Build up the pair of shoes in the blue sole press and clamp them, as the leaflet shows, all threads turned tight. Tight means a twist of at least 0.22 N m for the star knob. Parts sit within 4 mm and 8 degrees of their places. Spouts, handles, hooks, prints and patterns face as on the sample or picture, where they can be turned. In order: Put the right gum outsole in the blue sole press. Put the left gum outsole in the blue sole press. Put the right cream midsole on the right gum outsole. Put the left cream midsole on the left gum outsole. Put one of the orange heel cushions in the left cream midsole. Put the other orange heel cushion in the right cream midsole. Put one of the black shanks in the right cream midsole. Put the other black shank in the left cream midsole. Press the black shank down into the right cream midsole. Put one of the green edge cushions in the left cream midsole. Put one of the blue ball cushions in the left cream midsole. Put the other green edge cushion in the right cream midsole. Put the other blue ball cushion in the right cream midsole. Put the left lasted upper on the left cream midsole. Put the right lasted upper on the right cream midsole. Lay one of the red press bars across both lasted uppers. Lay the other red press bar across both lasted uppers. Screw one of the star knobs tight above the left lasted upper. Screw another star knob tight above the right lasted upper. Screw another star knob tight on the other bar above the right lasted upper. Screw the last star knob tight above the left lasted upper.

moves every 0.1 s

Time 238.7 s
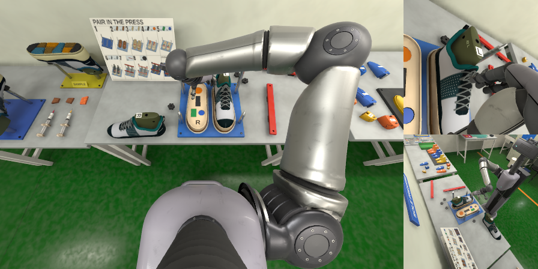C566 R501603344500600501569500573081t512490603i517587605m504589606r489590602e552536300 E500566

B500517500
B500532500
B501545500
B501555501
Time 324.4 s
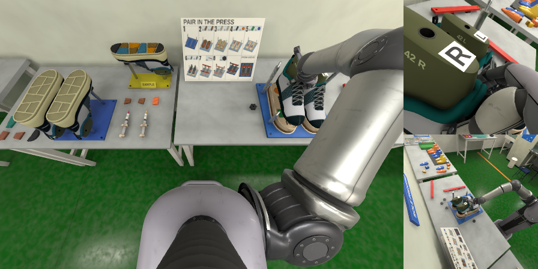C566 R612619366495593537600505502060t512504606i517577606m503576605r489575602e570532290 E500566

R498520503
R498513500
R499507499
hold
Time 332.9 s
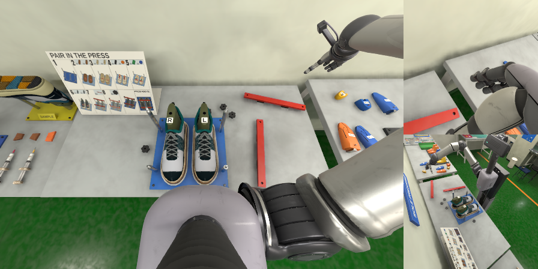C566 R612591358487596523593504538081t512489603i518589604m503589605r490590602e580520270 E500566

B503491500
hold
hold
hold
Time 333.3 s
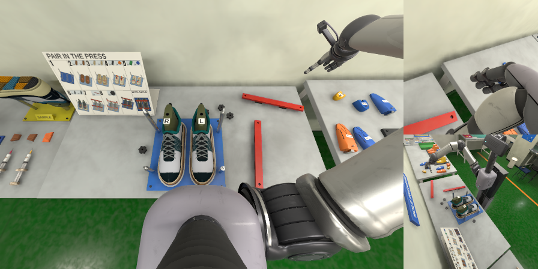C566 R612591358487596523593504538081t512489603i518589604m503589605r490590602e580520270 E500566

hold
hold
hold
hold
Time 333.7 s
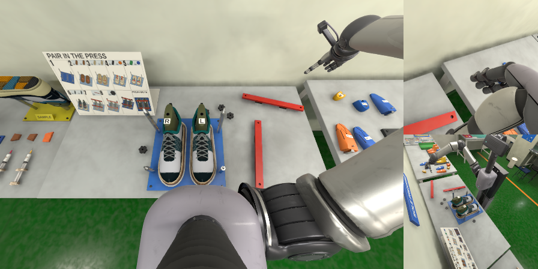C566 R612591358487596523593504538081t512489603i518589604m503589605r490590602e581521270 E500566

hold
R495506502498491498500
R492514506496481497500
R488525510494472495500
R485532513493468493500
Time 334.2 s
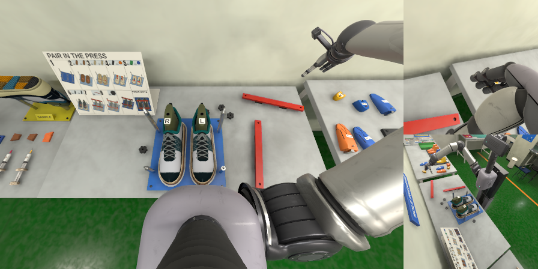C566 R610595360486598517585503553081t512489603i518589604m503589605r490590602e583523271 E500566

R483540514493466492500
R481545514494466492500
R481552514496466491500e513534518
R482558513497466491500
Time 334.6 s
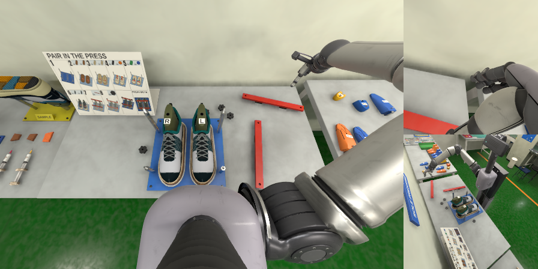C566 R605610365492600504558502582081t512489603i518589604m503589605r490590602e587533276 E500566

R485563510498470492500
R489562507498476493500
R493544504499485496500
R496522501500493498500
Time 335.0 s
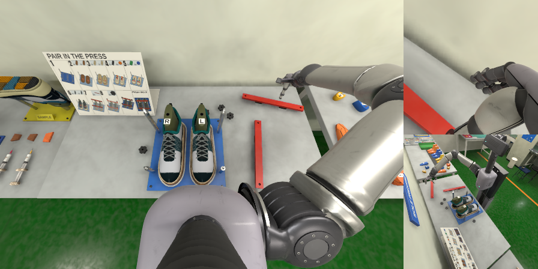C566 R601631367500600499530501595081t512489603i518589604m503589605r490590602e589545283 E500566

hold
hold
R499498499
hold
hold
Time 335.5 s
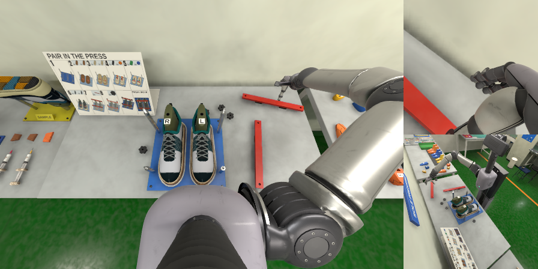C566 R601633368500600500528500596081t512489603i518589604m503589605r490590602e589546284 E500566

R499499500
R499499501
hold
hold
R499500499
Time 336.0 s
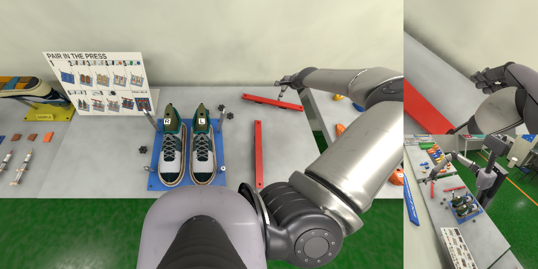C566 R601633368500600500529500596081t512489603i518589604m503589605r490590602e589547284 E500566

hold
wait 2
Rm501501500r500493501
Ri501500500r500470497
Ri502500500m502500500r501448476
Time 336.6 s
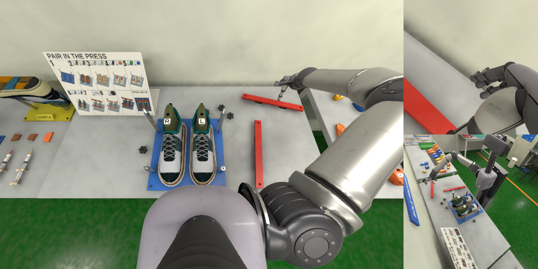C566 R601633368500600500529500596081t512490603i518589604m504590606r490570602e589547284 E500566

Rr502454456
Rr502475460
hold
hold
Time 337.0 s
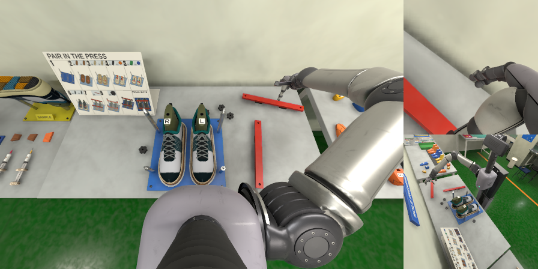C566 R601633368500600500529500596081t512489603i520589604m505589605r492533559e589547284 E500566

Rr500501496
hold
R499507499t500508501i500489501m500492500
R499521497t500512501i500485501m500488500
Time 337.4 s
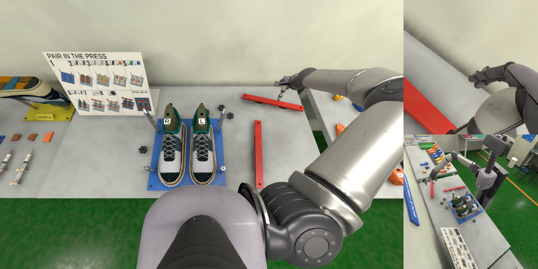C566 R601634368500600500529500596078t512494604i520582605m505585606r492534556e589547284 E500566

R499535497t500512501i500487501m500489500
R499541498t500512500i500491500m500489500
R499538499t500505500i500496500m500495500
R499532499t500506500i500497500m500495500
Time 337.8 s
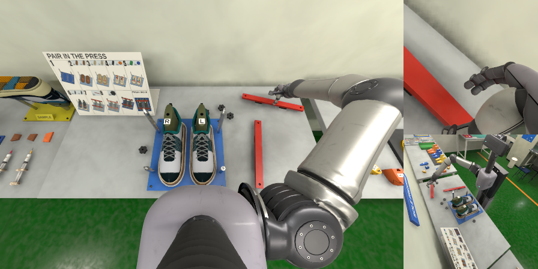C566 R601647367500600500529500596054t512506604i520571606m505574606r492534556e585553289 E500566

R499523499i500499500m500499500
R499516499t501514499i500495500m500494499r500500498
R499510499t501504500i500499500m500498500r500500499
Rt501513499i500493500m500492499r500500498
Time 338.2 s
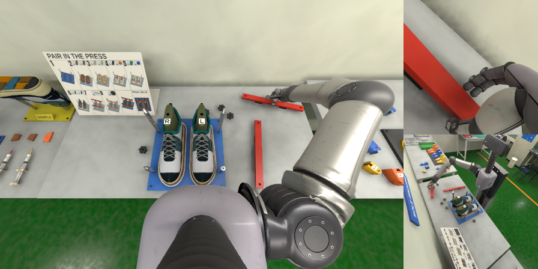C566 R601653368500600500528500596042t513514604i520568606m505570605r492534555e583557292 E500566

Rt500495500i500501499m501500500r500500501
R499500499i500502500m500501500
Rt499491500
Rt500496500
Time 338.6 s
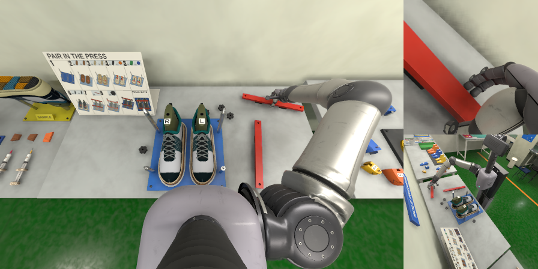C566 R601654368500600500528500596047t513510604i520569606m505569605r492534555e583558293 E500566

Rt500505500i500495500m500495500
Ri500496500m500495500
Ri500495500m500495500
Rt500504500i500494500m500495500
